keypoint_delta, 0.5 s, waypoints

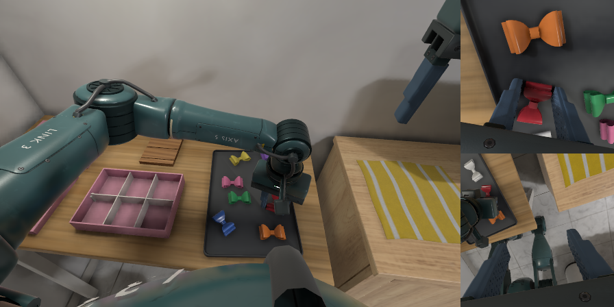R 252 161 218, 0 100 0, 98 0 -21, 68. L 104 471 280, 0 100 0, -91 0 41, 36. Base. Head 12 46. Camera 491, 0 72 69, 100 0 0

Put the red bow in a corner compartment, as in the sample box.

R500500500 L500500500504501498496501501 B499500500
